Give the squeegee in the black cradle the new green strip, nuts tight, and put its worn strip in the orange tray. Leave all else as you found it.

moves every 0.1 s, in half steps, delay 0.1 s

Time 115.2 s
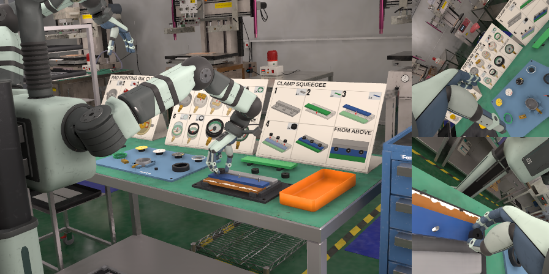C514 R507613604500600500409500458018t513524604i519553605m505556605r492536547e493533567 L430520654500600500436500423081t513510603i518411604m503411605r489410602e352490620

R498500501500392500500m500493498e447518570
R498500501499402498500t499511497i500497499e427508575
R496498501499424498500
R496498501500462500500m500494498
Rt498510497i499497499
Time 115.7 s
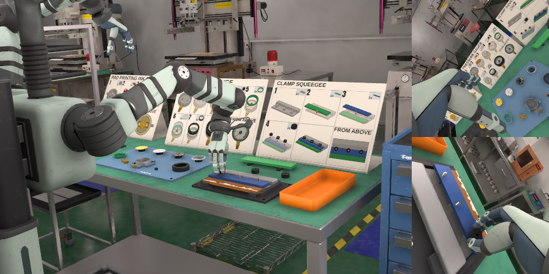C514 R507613605501600500472500404018t513523604i520553605m505555606r492536547e478538586 L429520655500600500436500423081t513510603i518411604m503411605r489410602e352490620

hold
R497498497t498507498i499498499m501495498
Rt499504499i500499500m500497499
Rt500501500i501500500m500499500e498496501
R496498499t501500500m499500500
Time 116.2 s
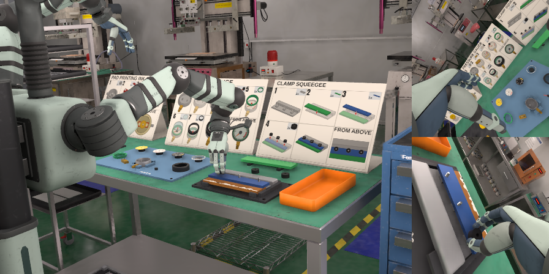C514 R507613605500600501474501404019t513523604i520554605m505556606r492536547e477538587 L429520654500600500436500423081t513510603i518411604m503411605r489410602e352490620

Rt500499500i500501500m500501500
R496500499500508500500
R498500499500522500500t499499500i499501500m500501500
R499500498500546500500t499496500i499505500m500505500
R497500495500582500500t499495500i499508500m500507499r500499504
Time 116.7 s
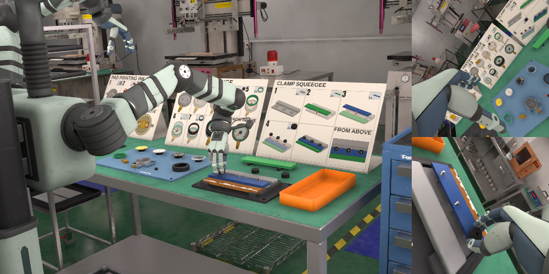C514 R507613605500600500463500407023t514521604i520556605m505558606r492536547e478537585 L429520654500600500436500423081t513510603i518411604m503411605r489410602e352490620

R497498495500608500500t499495500m500505499
R499498496500616500500i500503500m500501500r500499505
R497498495500616500500r500499504
R495498496500616500500m500499500r500499504
R494498498502618501500
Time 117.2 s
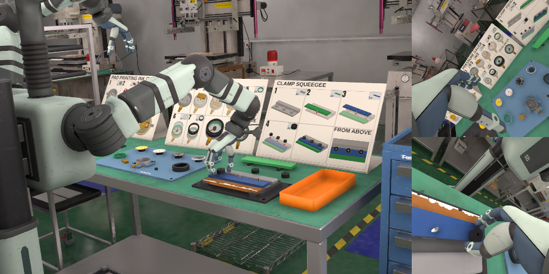C514 R507613605500600499402500481034t513516604i520563605m505563606r492534553e493532567 L430520654500600500436500423081t513510603i518411604m503411605r489410602e352490620

R496498499502616501500
R496498499500616500500e498448425
R496498499500616500500
R496498499501616498500
R496498501501616498500
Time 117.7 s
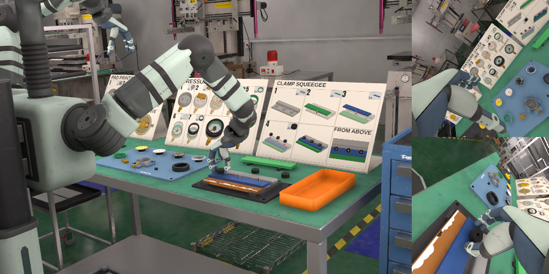C514 R506613604499600500439500579034t513516604i520563605m505563605r492534555e494519547 L430520654500600500436500423081t513510603i518411604m503411605r489410602e352490620

R496498501500616500500
R497498503500616500500e460458508
R497498503501612498500
R499498504501604498500
R499498504501596498500e443478569
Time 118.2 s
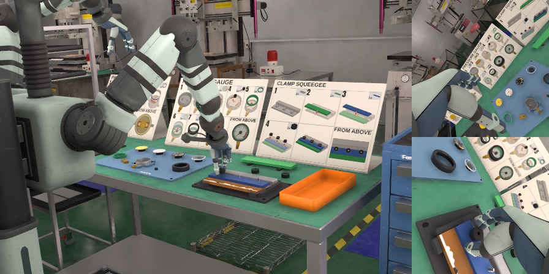C514 R506613604500600500539500592034t513516604i520563605m505563605r492534555e485507544 L430520654500600500436500423081t513510603i518411604m503411605r489410602e352490620

R499498502500594500500e444488576
R499498502500594500500
R499498502500598500500
R499498504500608500500
R499498504501616498500
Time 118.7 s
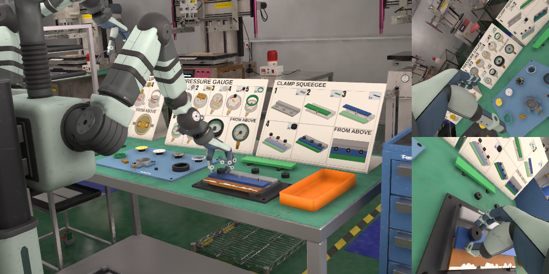C514 R506613605500600500596500528034t513516604i520563605m505563605r492534555e468504564 L429520654500600500436500423081t513510603i518411604m503411605r489410602e352490620

R499500502499618498500
R502500499500620500500
R502500499500616500500
R501500498500618500500
R501500498500618500500
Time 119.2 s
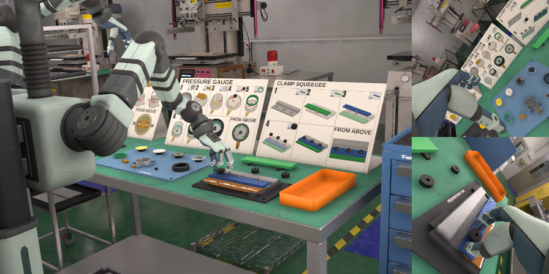C514 R507613605501600500569499427034t513516604i520563605m505563605r492534555e462515582 L429520654500600500436500423081t513510603i518411604m503411605r489410602e352490620

R499500496499616502500
R499500496501616502500
R499500496502614501500
R499500498502614501500e533562509
R497500497502616501500e553536482
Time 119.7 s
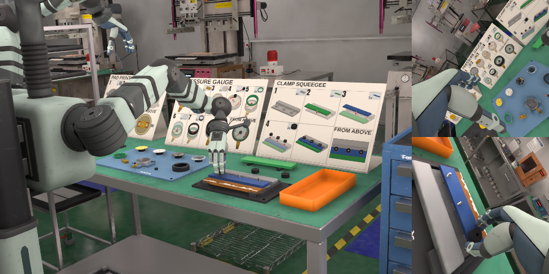C514 R507613605501600500467500405034t513516604i520563605m505563605r492534555e469535590 L429520655500600500436500423081t513510603i518411604m503411605r489410602e352490620

R498500493499618502500e576510451
R498498493499592502500e574498442
R497496495501548502500
hold
R496498499500500500500
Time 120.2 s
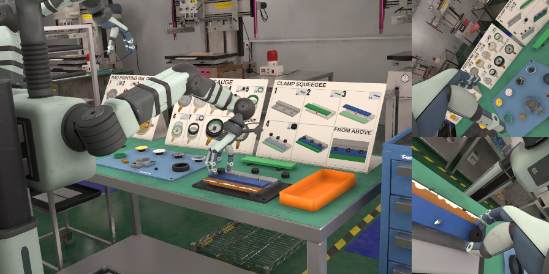C514 R507613604500600500411500454034t513516604i520563605m505563605r492534555e484538581 L430520654500600500436500423081t513510603i518411604m503411605r489410602e352490620

hold
hold
Rt500503500i500497500m500497500
Rt500505500i500495500m500495500
R496500499m500495500
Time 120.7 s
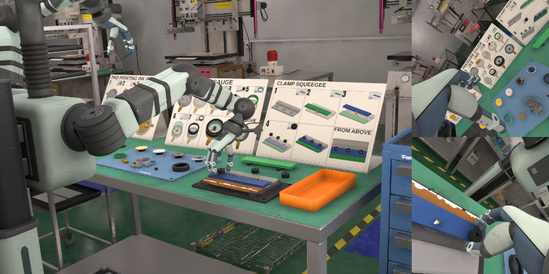C514 R507613604500600499411500454031t513517604i520561605m505561605r492534555e484538581 L429520654500600500436500423081t513510603i518411604m503411605r489410602e352490620

Rt500504500i500496500m500495500
R498500499501498498500t500504500i500496500m500496500
R499498498501496498500t500501500i500499500m500499500
R499498498500484500500t500506498i500498499m500497498r500500499
R499500498500468500500t500507498i500498499m500496498r500500497
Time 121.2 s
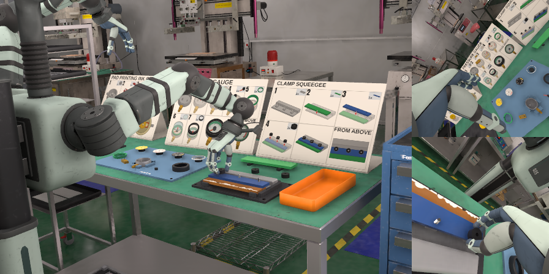C514 R507613604501600500412501452022t513522605i520556605m505557606r492534555e484538581 L429520654500600500436500423081t513510603i518411604m503411605r489410602e352490620

R498498499500434500500
R498498499500400500500t500507499i500497500m500495499r500500498
R498496499501386498500t500509498i500496499m500494498r500500498
R498496499501384498500t500511497i499495499m500493498r500500498
R498498499500384500500t499513496m500492497r500500498
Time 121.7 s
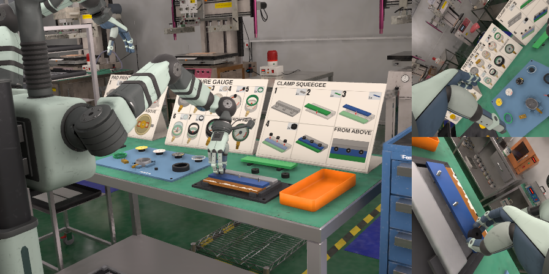C514 R507613605501600500472500404019t514523604i520555605m505556605r492534551e471532588 L429520655500600500436500423081t513510603i518411604m503411605r489410602e352490620

R498498499500382500500t499511497i499496499m500494498r500500498
R498498499501384498500t499512497i499495499m500493498r500500498
R498498499501386498500t499514496i499494498m500492497r500501498e475446472
R498498499500384500500t499516495i499493498m500491497e504448457
R498498499500382500500
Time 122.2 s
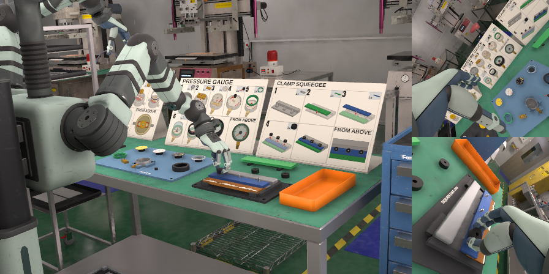C514 R507613605501600500572500431018t514524604i519555605m505556605r492534548e457517586 L429520655500600500436500423081t513510603i518411604m503411605r489410602e352490620

R498498499501384498500r500501499
R497498497500384500500e519458445
R497498497502390501500
R497500497502396501500
R497500497502402501500
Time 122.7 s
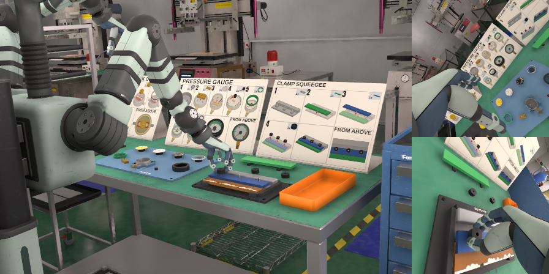C514 R506613605500600500596500530018t514524604i519555605m505556605r492535547e461505571 L429520655500600500436500423081t513510603i518411604m503411605r489410602e352490620

R497500497500404500500
R497500497500406500500
R499500498499402502500
R499500498501398502500
R499500498502392501500t498509497i500496499m500493497r500501499
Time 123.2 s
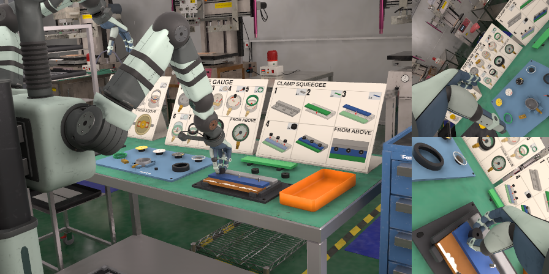C514 R506613605500600499536500593018t513524604i519554605m505556605r492535547e480505549 L429520654500600500436500423081t513510603i518411604m503411605r489410602e352490620

R499500498500386500500
R499500498500382500500t499512497m500492497
R499498498500380500500t500514496i500495498
R499498498501382498500t500516495i499494498m500491497
R501498498501382498500
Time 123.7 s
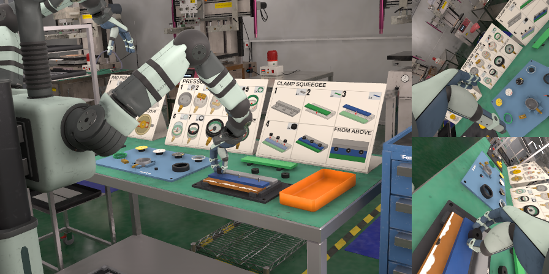C514 R506613605500600500436500577018t512523604i520554604m505556605r492536546e492516546 L430520654500600500436500423081t513510603i518411604m503411605r489410602e352490620

R501498498500384500500t500517495m500490497
R500498500498384499500i499493498
R500498500498384499500
R498500499498384499500
R498500499500384500500
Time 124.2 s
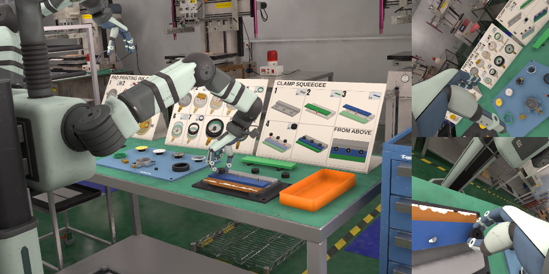C514 R507613605500600500402500478018t513524604i520554604m506556606r492536546e494531563 L430520654500600500436500423081t513510603i518411604m503411605r489410602e352490620

R498498499501386498500
R498498499499392498500e440514575
R500500500499400498500t500513496i500495499m499491497
R498498499498424499500t500510497i500497499m499493497
R498498499500464500500t500511497
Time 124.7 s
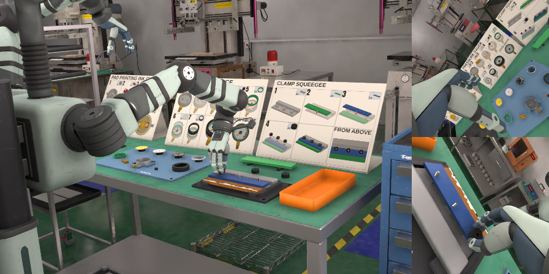C514 R507613605501600500465501406018t513524604i520554605m505556606r492536546e481537583 L429520654500600500436500423081t513510603i518411604m503411605r489410602e352490620

Rt499510497
R499498498500500500500i499496499
Rt499511497
Ri499495499
hold
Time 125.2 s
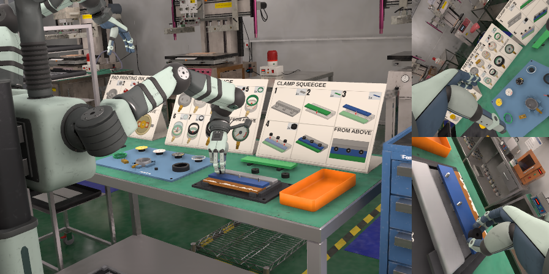C514 R507613605500600500474500403019t513524604i520554605m505556605r492536546e477538586 L429520654500600500436500423081t513510603i518411604m503411605r489410602e352490620

R497498497t499506499i500498500m500496499
Rt500499500i500500499m500499500
R497498497500502500500i500501500m500501500e498496501
Re496494501
R498500499500508500500t500499500i500501500m500501500
R498500499500522500500i500501500m500501500
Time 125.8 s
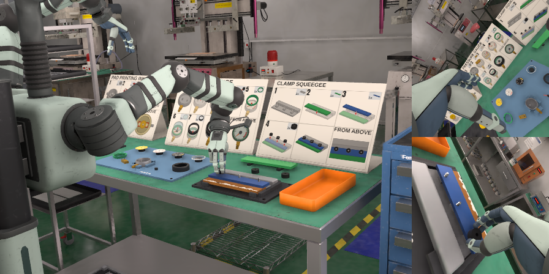C514 R507613605500600500472500404022t513522604i520556605m505557606r492536546e476537587 L429520654500600500436500423081t513510603i518411604m503411605r489410602e352490620

R499500498502550501500t500495500i500505500m500505500
R499500496502586501500i500507500m500506499r500499504
R500498494500608500500t499496500i500507500m500504499r500499505
R498498493500616500500i500502500r500500505
R495498496500616500500m501500500r500499504
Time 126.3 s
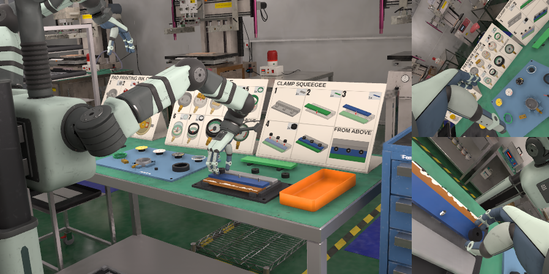C514 R507613605500600500417500444033t513517604i520563605m505563605r492535550e489535574 L430520654500600500436500423081t513510603i518411604m503411605r489410602e352490620

R494498498500616500500t500499500r500499504
R496498499500616500500r500498503
R497498497502614501500
R494498498502616501500
R494498500500616500500e491450429
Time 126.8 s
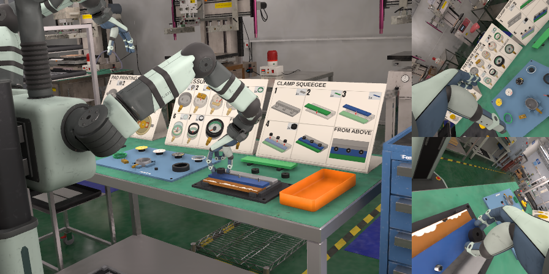C514 R506613604500600500412500547034t513516604i520563605m506563605r492534555e495524554 L430520654500600500436500423081t513510603i518411604m503411605r489410602e352490620

R496498501500618500500
R496498501501616498500
R498500501501616498500
R498498501501616498500
R497498503500610500500
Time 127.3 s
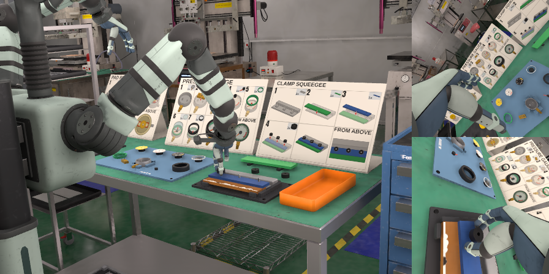C514 R506613604500600500501500600034t513516604i520563605m506563605r492533555e490512539 L430520654500600500436500423081t513510603i518411604m503411605r489410602e352490620

R499498504500602500500e454470554
R499498502501596498500e457480565
R499496502501592498500
R499498502500594500500
R499498504500600500500
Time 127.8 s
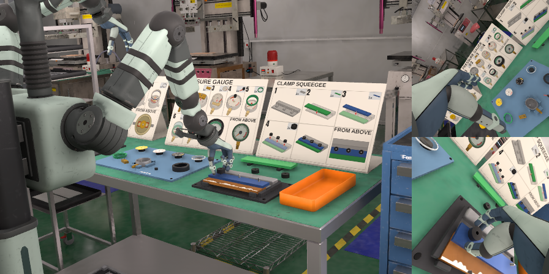C514 R506613604500600500580500560034t513516604i520563605m506563605r492533555e477504553 L430520654500600500436500423081t513510603i518411604m503411605r489410602e352490620

R499498504500608500500
R501498502500616500500
R502500501500620500500
R500500500500618500500
R500500500500618500500
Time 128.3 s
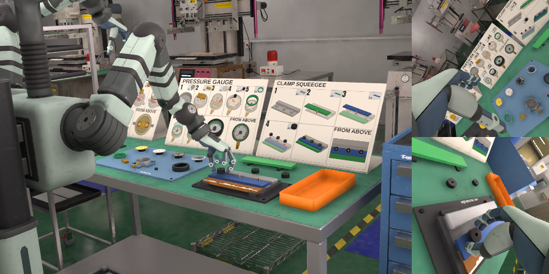C514 R507612605501600501592500461034t513516604i520563605m506563605r492533555e463510576 L429520655500600500436500423081t513510603i518411604m503411605r489410602e352490620

R501500498500616500500
R501500496500616500500
R501500496499616502500
R499500496499616502500
R499500498502616501500e520574524
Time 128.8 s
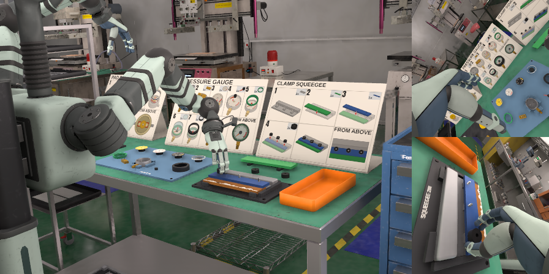C514 R507612605501600500508500400034t513516604i520563605m506563605r492533555e467527588 L429520655500600500436500423081t513510603i518411604m503411605r489410602e352490620

R497500497502616501500
R497498495501614502500e553534480
R497500495501614502500e577506449
R498498493499590502500e571498445
R500496494499546502500
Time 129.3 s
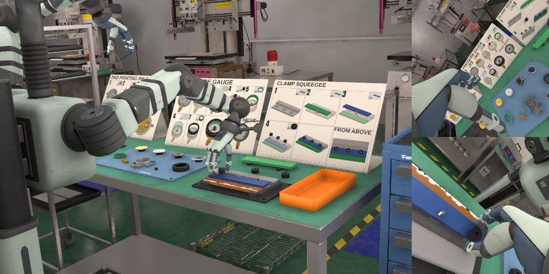C514 R507613605501600500417500445034t513516604i520563605m506563605r492533555e479539585 L429520655500600500436500423081t513510603i518411604m503411605r489410602e352490620

hold
hold
hold
hold
R497500497t500501500m500499500
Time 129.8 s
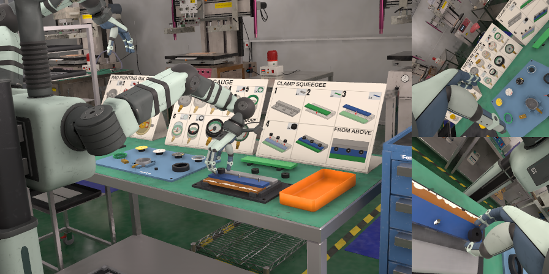C514 R507612605500600499411500454034t513516604i520563605m506563605r492533555e484539581 L429520655500600500436500423081t513510603i518411604m503411605r489410602e352490620

R497500497501498498500t500505500i500496500m500496500e504496495
Rm500496500e504494493
Rt500504500i500496500m500496500
Rt500504500i500496500m500496500
R498498499500496500500i500496500m500496500
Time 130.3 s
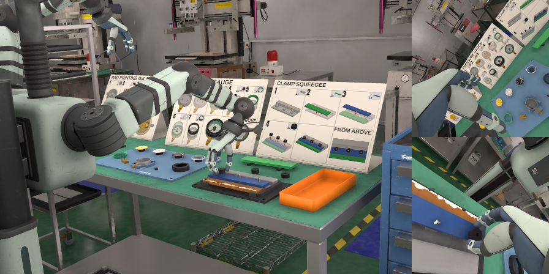C514 R507613604501600500411500454024t513521604i520558605m506559605r492533555e484538580 L429520654500600500436500423081t513510603i518411604m503411605r489410602e352490620

R498498499500484500500i499500500m500499500
R498500499500468500500t500508498i499498500m500496499r500501499
R498500499500434500500t501515495i499495498m499493497r500500497
R498498499500400500500t501516495i500493498m499492497
R498498499501386498500t500517495i500493498m500490497r500500498
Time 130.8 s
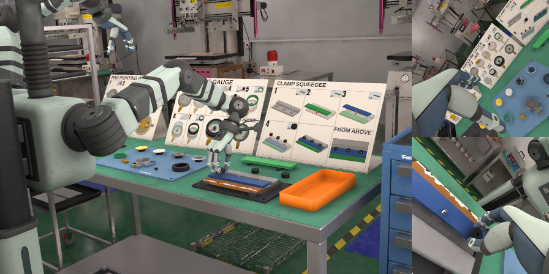C514 R507613605500600500434500425019t514524604i519555605m505557605r492534553e479536584 L430520654500600500436500423081t513510603i518411604m503411605r489410602e352490620

R498496499501384498500t500516495r500500498
R499496498500384500500r500500498
R499498498500382500500r500500498
R498498499501384498500e452444485
R498498499501384498500r500500498e482446468
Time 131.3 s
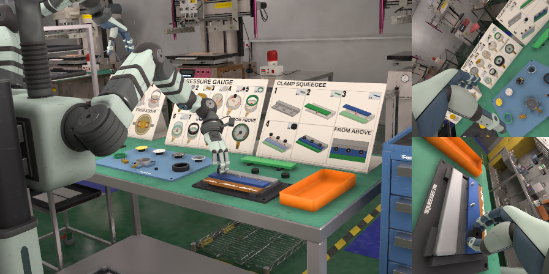C514 R507613605500600500537500407018t514524604i520554604m505556605r492534550e460523588 L429520655500600500436500423081t513510603i518411604m503411605r489410602e352490620

R498498499500384500500
R498498499500384500500e488448459
R498498499501384498500t499516495r500501499
R498498499501386498500
R499498498502390501500
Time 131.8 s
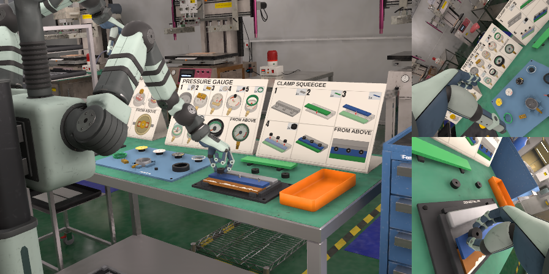C514 R506613605501600500599499490018t514524604i520555605m505556605r492534548e455509579 L429520654500600500436500423081t513510603i518411604m503411605r489410602e352490620

R499500498502396501500
R498500499500402500500r500501499
R498498499500404500500
R499500498500404500500
R499500498500400500500
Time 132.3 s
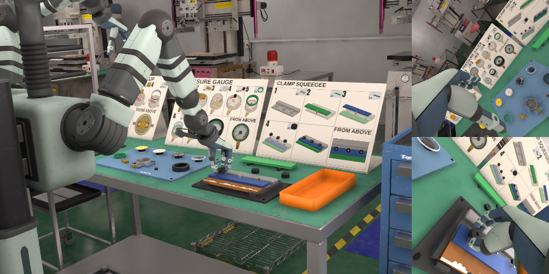C514 R506613605500600500567500574018t513524604i520554605m505556605r492536547e470502560 L429520654500600500436500423081t513510603i518411604m503411605r489410602e352490620

R498500499500398500500
R498500499502392501500
R498500499502384501500
R498500499501382498500
R498500499501382498500
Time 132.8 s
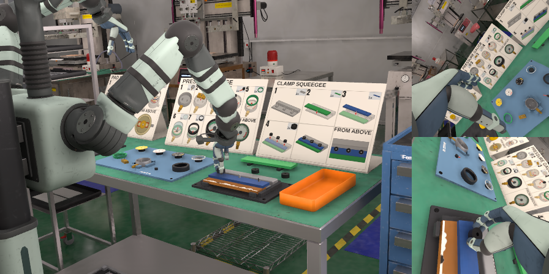C514 R506612605500600500475500597018t513524604i520554604m505556605r492536547e488510545 L430520654500600500436500423081t513510603i518411604m503411605r489410602e352490620

R499500498500382500500
R499498498498384499500
R498500499499384498500
R498500499498382499500
R498498499498384499500
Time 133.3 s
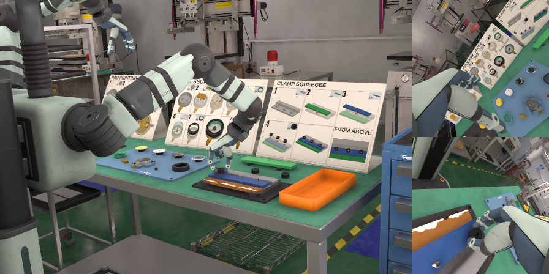C514 R506612605500600501402500522018t513524604i520554604m505556605r492536547e494525557 L430520654500600500436500423081t513510603i518411604m503411605r489410602e352490620

R498500499498384499500
R498500499498384499500
R498498499498384499500
R498498499500394500500e443512571
R498500499501402498500
